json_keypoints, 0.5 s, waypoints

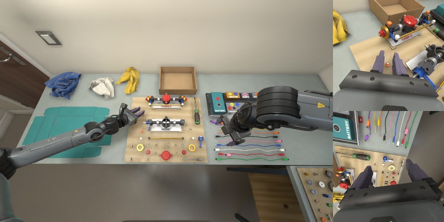R 354 -262 223, 0 0 -100, -94 -33 0, 94. L 530 160 75, 63 -54 -56, -65 -76 0, 26. Base. Head 0 66. Camera 219 0 769, 41 0 -91, 0 -100 0
{"right": {"points": [354.5, -261.3, 342.6, 407.9, -242.7, 222.4, 300.3, -280.5, 222.9]}, "left": {"points": [453.4, 224.5, 141.6, 514.8, 142.7, 74.8, 544.3, 177.8, 74.8]}, "base": [0.0, 0.0, 0.000], "head": [-0.002, 1.152]}

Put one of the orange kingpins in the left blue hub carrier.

{"right": {"points": [354.2, -261.1, 342.5, 407.6, -242.5, 222.3, 300.1, -280.3, 222.8]}, "left": {"points": [451.0, 221.4, 94.8, 511.6, 138.4, 28.7, 541.5, 173.2, 28.4]}, "base": [0.1, -0.1, 0.000]}
